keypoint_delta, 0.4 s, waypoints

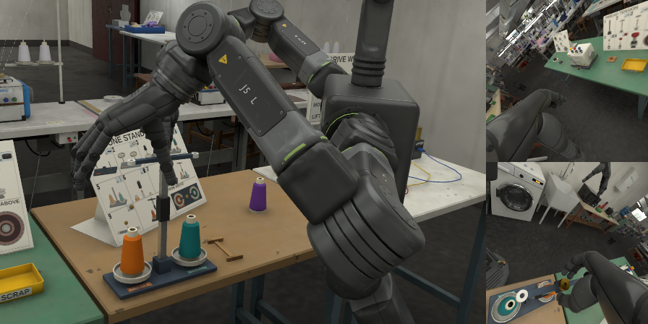R -156 370 1153, 0 100 0, -13 0 -99, 33, tips 14 23 125, 24 70 126, 7 71 126, -10 41 66, -21 39 60. L -140 259 665, 0 100 1, 99 0 15, 96, tips 15 12 123, 21 -106 124, 4 -106 125, -13 -107 122, -28 -104 102. Base. Camera 711, 2 32 95, 100 -7 0

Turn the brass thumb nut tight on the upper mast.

R497501501459501480544500519t500499500i500500500m500500500r500500500l500500500 L498501500500499500500499500 B500500500
